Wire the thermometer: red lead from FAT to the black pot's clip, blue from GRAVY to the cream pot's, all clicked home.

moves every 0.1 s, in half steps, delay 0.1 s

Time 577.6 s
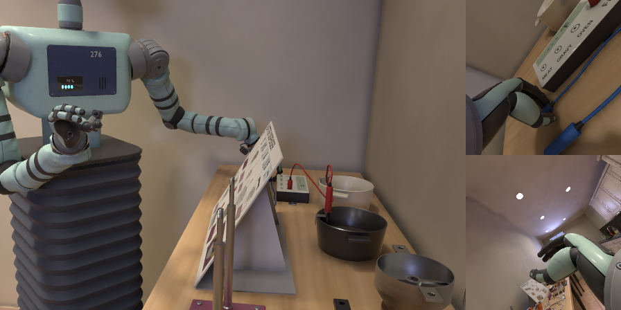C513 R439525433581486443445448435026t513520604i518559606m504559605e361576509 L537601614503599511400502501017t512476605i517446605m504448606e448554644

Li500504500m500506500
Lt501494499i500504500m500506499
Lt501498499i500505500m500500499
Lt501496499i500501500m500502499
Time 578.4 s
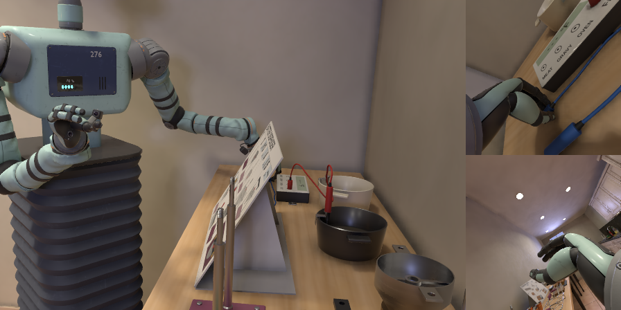C513 R439525433581486443445448435026t513520604i518559606m504559605e361576509 L537601614503599511400502501010t512474605i518451605m503452606e448554645

hold
hold
Lt501485496
hold
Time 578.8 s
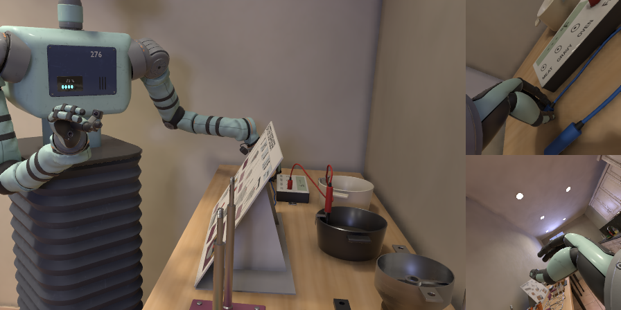C513 R439525433581486443445448435026t513520604i518559606m504559605e361576509 L537601614503599511400502501010t512474605i518451605m503452606e448554645

hold
L502486498494500499500
L502470498488500500500
L500462500478500500500
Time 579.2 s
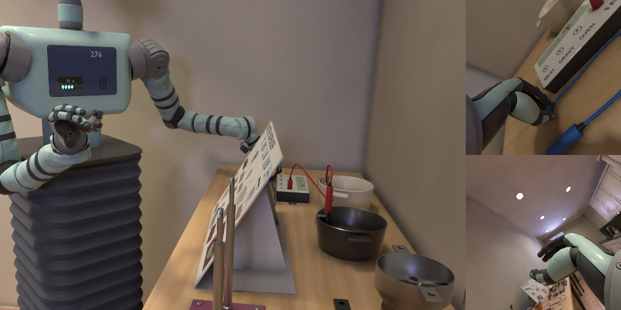C513 R439525433581486443445448435026t513520604i518559606m504559605e361576509 L538598614503600507400502501010t512474605i518451605m503452606e448552646

L500460498467500500500
L501460496465500500500
L503464494465500500500
L505468493464500499500
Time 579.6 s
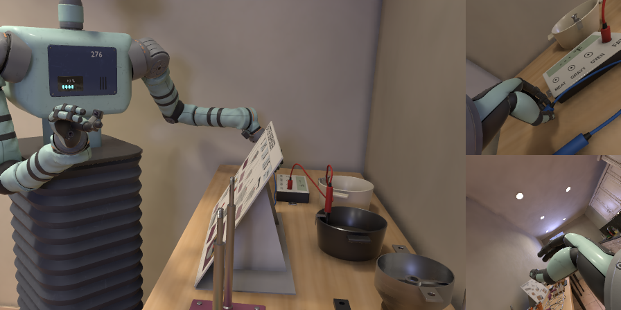C513 R439525433581486443445448435026t513520604i518559606m504559605e361576509 L539590613503598482400503501010t512474605i518451605m503452606e446548650

L505470493463500501500
L506472491465500502500
L506474489465500500500
L507476487464500499500
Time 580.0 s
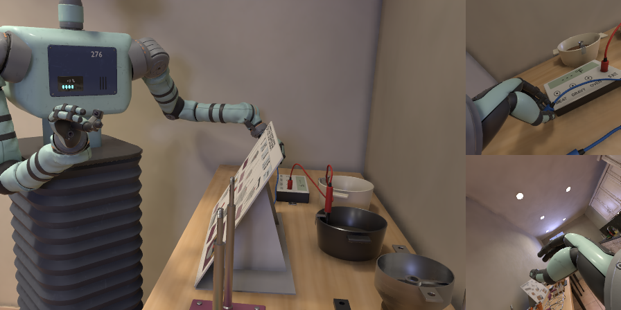C513 R439525433581486443445448435026t513520604i518559606m504559605e361576509 L540584610502590456400502500010t512474605i518451605m503452606e446546652

L507478485464500499500
L509480485465500500500
L509480483465500500500
L510482479465500500500
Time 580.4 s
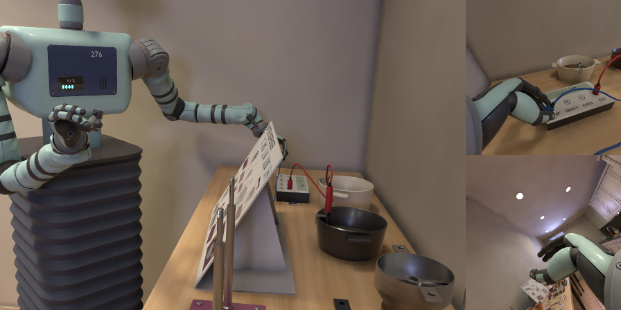C513 R439525433581486443445448435026t513520604i518559606m504559605e361576509 L543580606502575434400502499010t512474605i518451605m503452606e447548650

L510486479465500500500
L512488478463500501500
L513490476463500501500
L513494476465500500500
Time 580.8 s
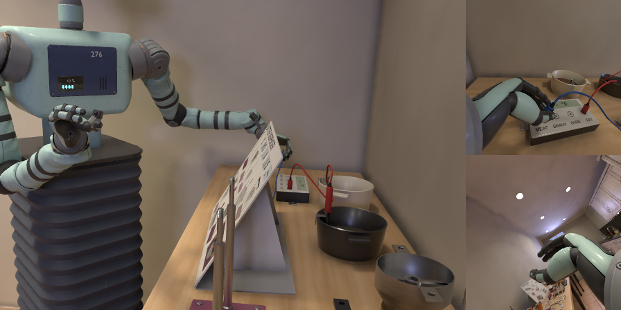C513 R439525433581486443445448435026t513520604i518559606m504559605e361576509 L545577601502554416400501499010t512474605i518451605m503452606e449553645

L513496474465500500500
L513502472465500500500
L513508472465498500500
L513518472465498502500
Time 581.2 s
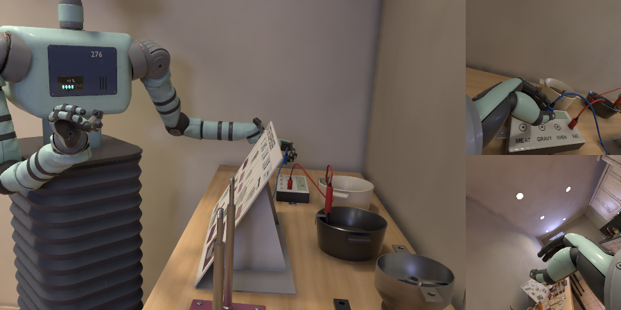C513 R439525433581486443445448435026t513520604i518559606m504559605e361576509 L549577595502529404400501498010t512474605i518451605m503452606e452561635

L511526476467500500500
L507530483480500500500
L502528490
L499516496
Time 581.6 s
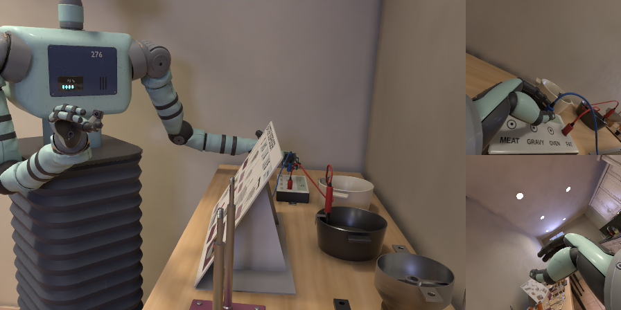C513 R439525433581487443445448435026t513520604i518559606m504559605e361576509 L551584591502513401400500498010t512474605i518451605m503452606e456565626

hold
hold
hold
L498500500501500494500
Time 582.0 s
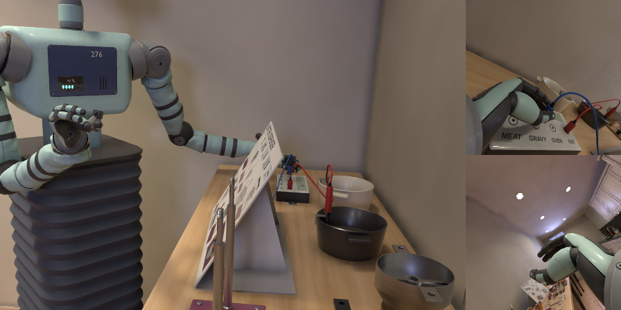C513 R439525433581486443445448435026t513520604i518559606m504559605e361576509 L551584591502514401400500498010t512474605i518451605m503452606e456565626

L498504500502500490500
L498502500
L498500500500500498500
L498500502
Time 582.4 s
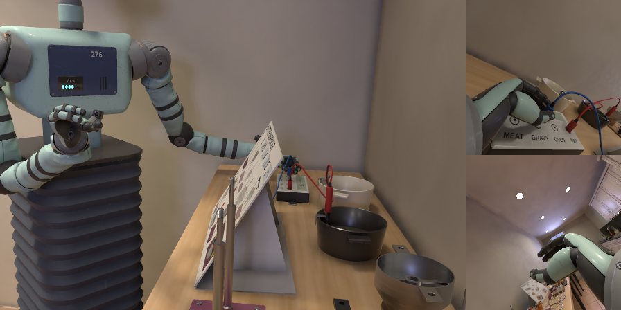C513 R439525433581486443445448435026t513520604i518559606m504559605e361576509 L551586591503514401400505498010t512474605i518451605m503452606e456566624

L498502502
L498502500
L498500498
L498500500
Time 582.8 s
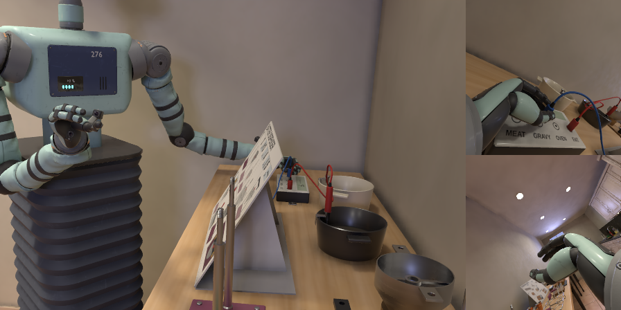C513 R439525433581486443445448435026t513520604i518559606m504559605e361576509 L551587591503514401400505498010t512474605i518451605m503452606e457566624

L498502500
hold
Lt500486495i499508497m501507497
hold
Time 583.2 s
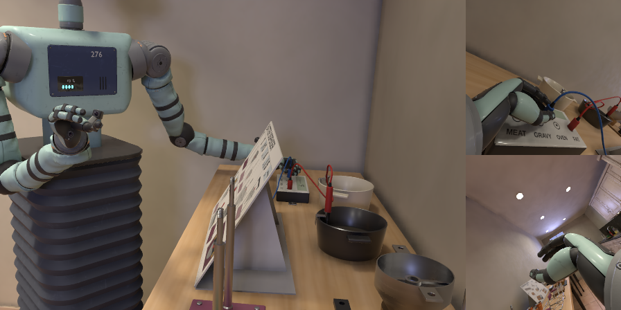C513 R439525433581486443445448435026t513520604i518559606m504559605e361576509 L551587591503514401400505498010t512474605i518451605m503452606e457566624

hold
L498498500498500498500t501477492i499513495m501510496
L498500500496500497500t504466483i499520490m501514493
L496502499t504463481i499522489
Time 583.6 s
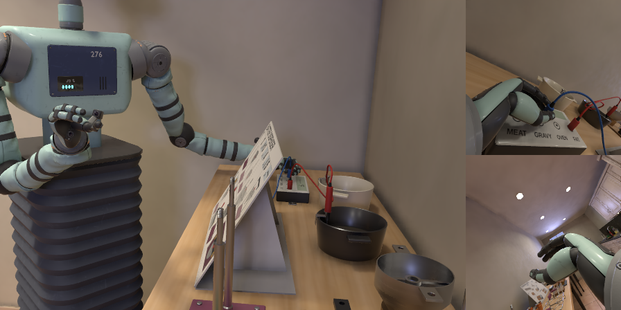C513 R439525433581486443445448435026t513520604i518559606m504559605e361576509 L551587591503513401400506498009t512473605i517451605m504452606e457566623

L496504499m501515492
L498504498
L496506497
L494506499m504516491
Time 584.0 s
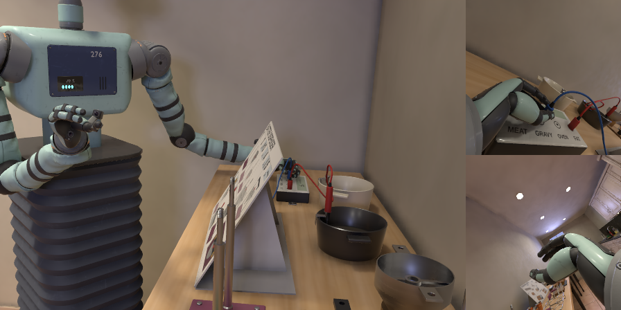C513 R439525433581486443445448435026t513520604i518559606m504559605e361576509 L551588591503512401400506498008t512472605i517451605m500452606e458567622

L494506499
L494508499
L496508497m499515492
L496508497m498514493
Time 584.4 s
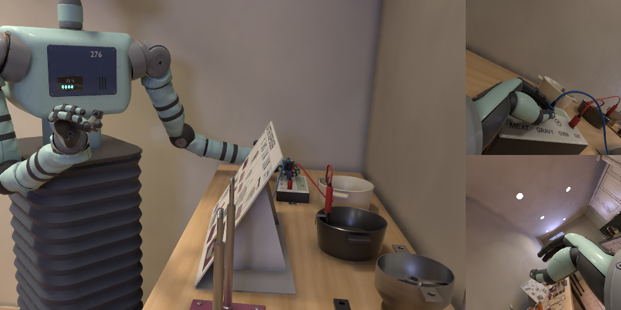C513 R439525433581486443445448435026t513520604i518559606m504559605e361576509 L551589591503512401400507498008t514473605i517452605m507452606e458567622

L496510497
L498512498
L498510498t502465481m501516491
hold
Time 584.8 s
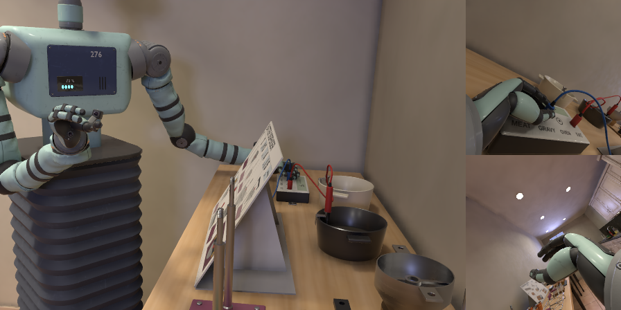C513 R439525433581486443445448435026t513520604i518559606m504559605e361576509 L551590591503512401400507498008t514472605i517451605m502451606e458567621

hold
L498502498
L500500500
hold
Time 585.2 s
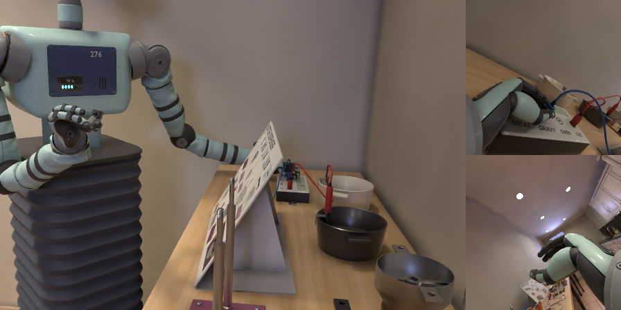C513 R439525433581486443445448435026t513520604i518559606m504559605e361576509 L551590591503512401400506498008t514472605i517451605m504452606e458567621

L498500498
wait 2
L498498498
L498496500t499472487i500517492m500512494
Lt499490497i500506498m500504498
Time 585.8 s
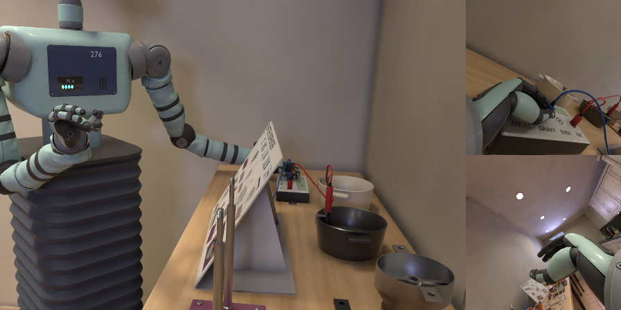C513 R439525433581486443445448435026t513520604i518559606m504559605e361576509 L551590591503513401400506498008t514472605i518451605m503452606e458567622

Lt500501500i499500500m501500500
Li498498500m501498500
Lt500501500i499498500m500498500
Lt500501500i499498500m500498500
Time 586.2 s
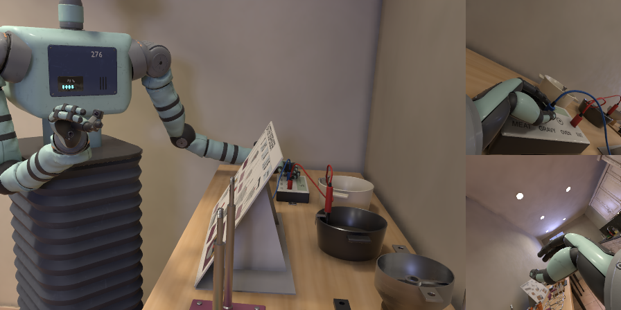C513 R439525433581486443445448435026t513520604i518559606m504559605e361576509 L551590591503513401400506498014t514475605i517448605m504449606e458567622

Lt500505500i499494500m500494500
Lt499507499i500491500m500492499
Lt499505499i500494500
Lt499502499i501498500
L498494502m500499500
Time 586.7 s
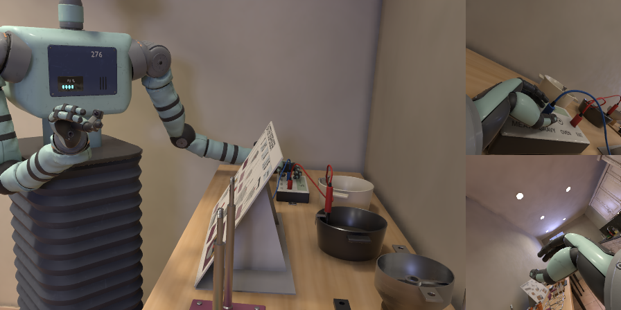C513 R439525433581486443445448435026t513520604i518559606m504559605e361576509 L551590591503513401400506498027t513481604i517441605m504442605e458567622

L493486517502500498500t500499500
L487476534506498499500
L483474537517496497500
L480476533529496495500
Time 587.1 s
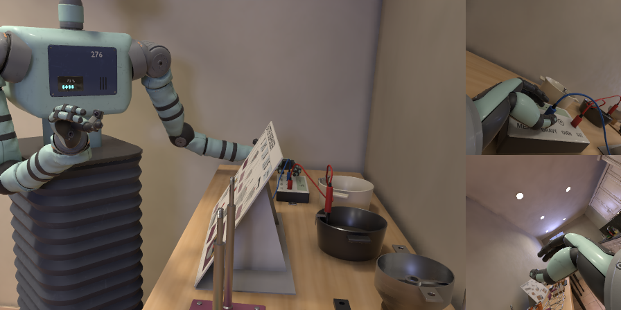C513 R439525433581486443445448435026t513520604i518559606m504559605e361576509 L549588596504517402400507497026t513480604i518441605m504441605e454565627

L479476527534496494500
L477478522536494495500
L476482518536494495500
L477482516536496495500
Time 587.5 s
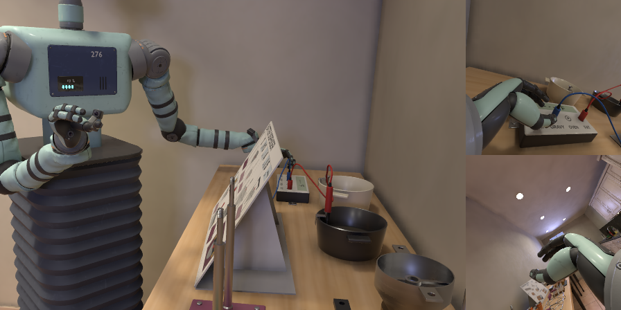C513 R439525433581486443445448435026t513520604i518559606m504559605e361576509 L545584602509542410401511495026t513480604i518441605m504441605e445562636

L477482514536496495500
L475484514536494495500t500499500i500501500m500502500
L473486513536494495500t500495499i500504499m500502499
L473486511536496495500t500499500i500501500m500501500
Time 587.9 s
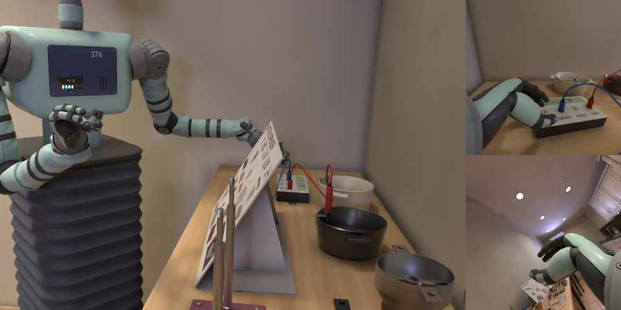C513 R439525433581486443445448435026t513520604i518559606m504559605e361576509 L540582606515565425402517495025t513479604i518442605m504442605e437556644

L474488509534496494500t500494499i500504499m500502499e471488515
L474490507536496495500t500501501i500499501m500500501e471496505
L472492507536494495500
L472494507536494495500
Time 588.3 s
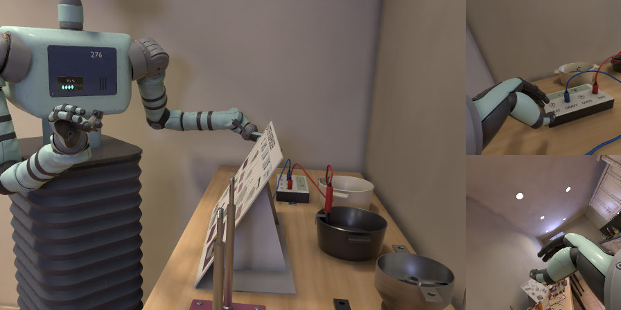C513 R439525433581486443445448435026t513520604i518559606m504559605e361576509 L534581609521583449403523496021t513477604i518443606m504443606e430554645

L472496507536496495500
L470498507536494495500
L470502507536494495500
L471506505537494497500
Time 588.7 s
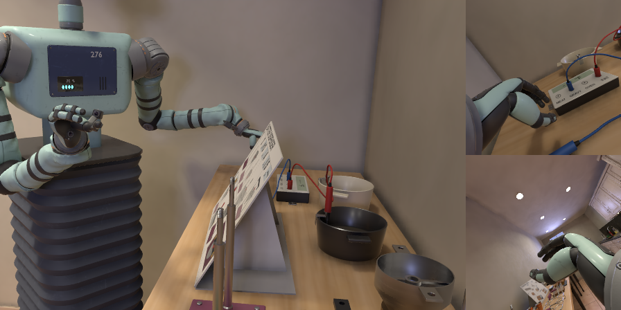C513 R439525434581486443445448435026t513520604i518559606m504559605e361576509 L529581612526592471404527499023t513478605i518443606m504443606e423557641

L473512503537496497500
L475518503536496495500e471516470
L480528500527496495500e477506481
L486530497519496497500e487500493
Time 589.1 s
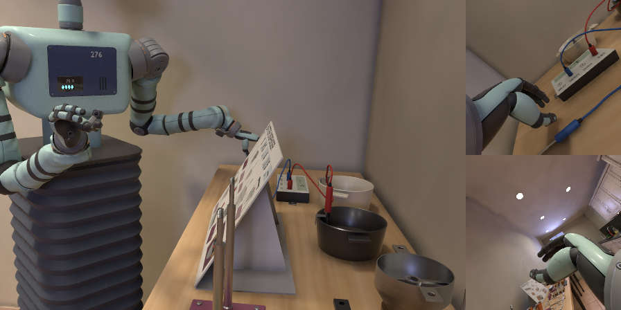C513 R439525433581486443445448435026t513520604i518559606m504559605e361576509 L523585614530595497405530503023t513478605i518443606m504443606e417560636

L494518499510498500500
hold
hold
hold
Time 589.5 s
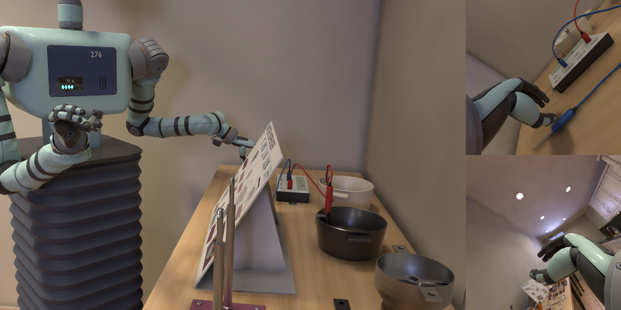C513 R439525433581486443445448435026t513520604i518559606m504559605e361576509 L522589614530595504405530503023t513478605i518443606m504443606e417560635

L502510500502500511500
L506522499506498522500
L508524500507498526500
L506524499507498528500
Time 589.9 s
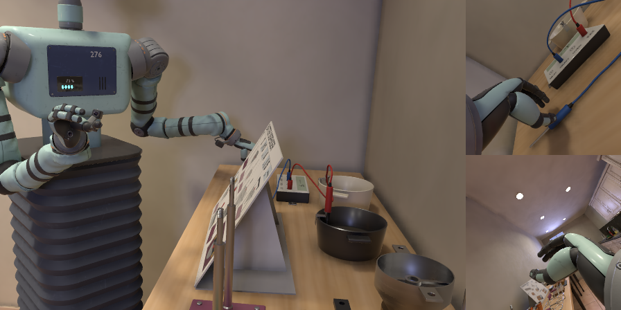C513 R439525433581486443445448435026t513520604i518559606m504559605e361576509 L523593614518598507402518503023t513478605i518443606m504443606e423561636

L504522499506498523500
L502522498505498517500
L500518498502498511500
L498514498
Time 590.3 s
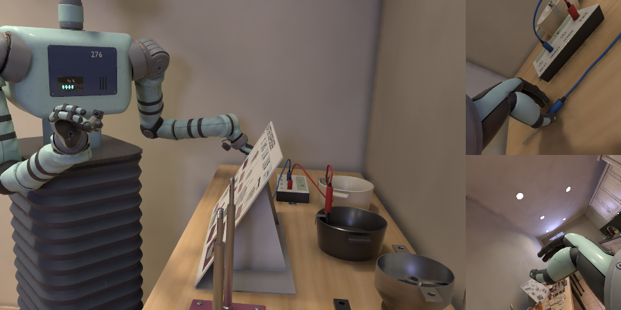C513 R439525433581486443445448435026t513520604i518559606m504559605e361576509 L524599614504599510400504502023t513478605i518443606m504443606e430562636

L498510498
L498506498
L498504500
L498502500
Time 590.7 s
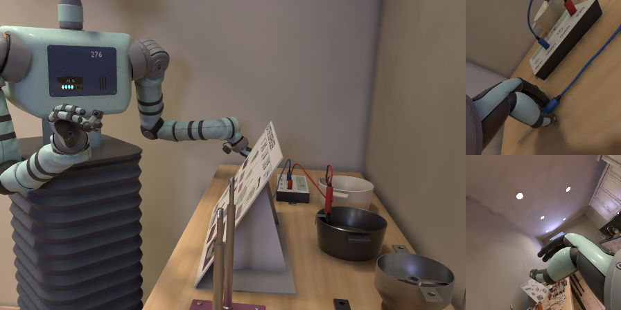C513 R439525433581486443445448435026t513520604i518559606m504559605e361576509 L523601614504599510400503502023t513478605i518443606m504443606e429562635

Lt500494500i500507500m500506500
Lt500495500
Lt500494500i500507500m500506500
Lt501493499i500507499m500506499
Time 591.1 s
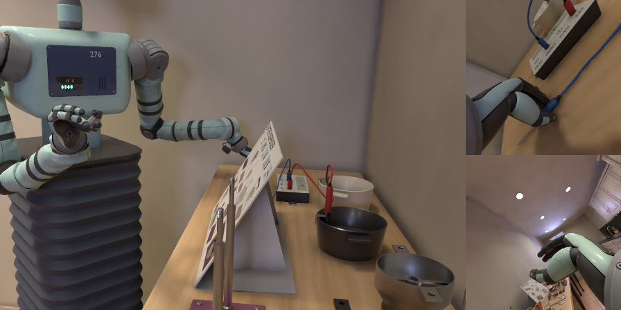C513 R438525433581486443445448435026t513520604i518559606m504559605e361576509 L523601614503599510400503502014t512476605i518449606m504448606e429562635

Lt501493499i500507499m500506499
Lt501497499i500502499m500506499
Lt501490497i499505498m500502499
Lt502482495i499509497m500503498
Lt503476492i499513495m500505497
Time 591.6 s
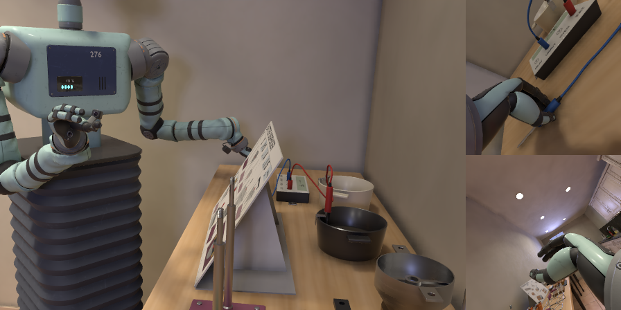C513 R439525433581486443445448435026t513520604i518559606m504559605e361576509 L523601614503599510400503502011t512476605i518452605m503452606e430562635

hold
Li499514494m500506497
hold
hold
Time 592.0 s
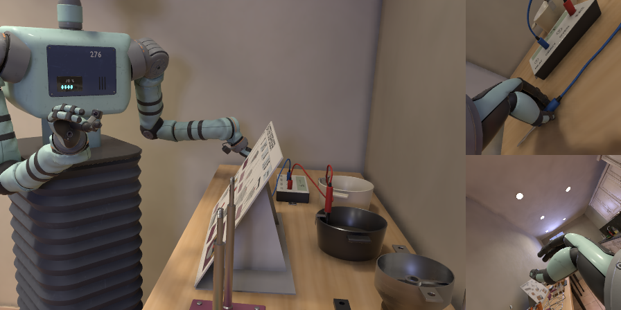C513 R438525433581486443445448435026t513520604i518559606m504559605e361576509 L523601614503599510400503502009t512474605i519453606m503452605e429562635

hold
L500484500
L502464500
L504446499493504495500
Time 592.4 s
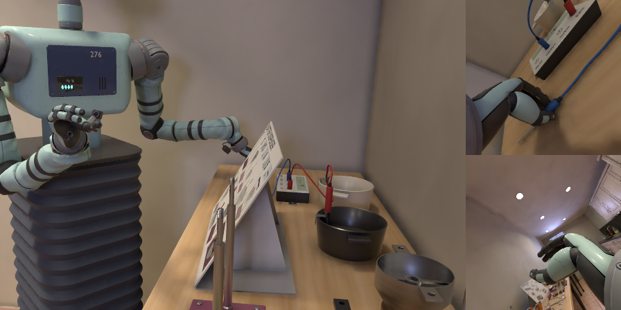C513 R439525433581486443445448435026t513520604i518559606m504559605e361576509 L523599614503599510400503502009t512474605i520453605m503452605e430562636

L506436499483510491500
L508434500478514488500
L511438498472516487500
L515444497470518486500
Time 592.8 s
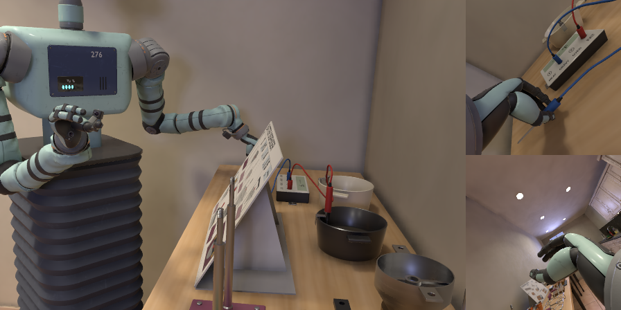C513 R439525433581486443445448435026t513520604i518559606m504559605e361576509 L526586613511599496401511509009t512474605i520453605m503452605e430556644

L519446495470518488500
L524448492469518490500
L529450487471520492500
L532454484471520494500
